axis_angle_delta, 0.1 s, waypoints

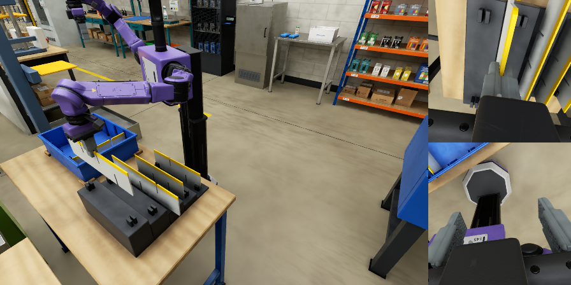R 379 -192 545, 0 0 -100, 0 -100 0, 94. L 543 487 289, 1 1 -100, -95 -32 -1, 4. Base. Camera 547 1238 763, -46 -68 -57, -83 56 -1

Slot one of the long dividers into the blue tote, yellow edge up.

right position: 0.0 -0.1 0.0; rotation: 0.68 -0.74 0.01 0.1
left position: -1.6 -11.2 0.2; rotation: -0.83 0.54 -0.18 1.0; gripper: 0.0
base: 0.0 0.0 0.0
